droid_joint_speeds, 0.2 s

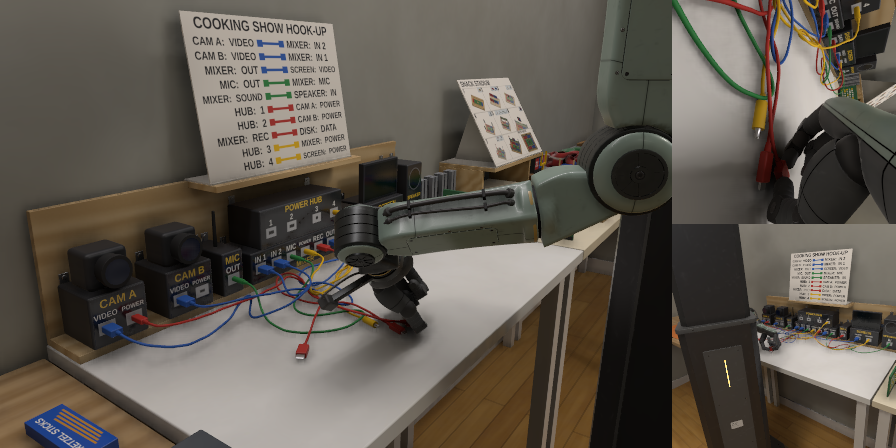R joints 34 -7 86 -46 -97 61, 192 -259 5, -57 16 -81, -26 -96 0, 2, tips 21 40 128, 26 71 130, 8 52 82, -13 48 73. Torso joints 821. Base. Camera 624 500 426, -33 -90 -27, -94 35 -1

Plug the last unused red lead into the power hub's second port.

[0.00, 0.00, 0.00, 0.00, 0.00, 0.00, 1.00, 0.000, 0.000, 0.000, 0.000, 0.000, 0.000, 0.000, 0.001, -0.019, 0.000, 0.005, -0.014, 0.000, 0.000, 0.000, 0.00]
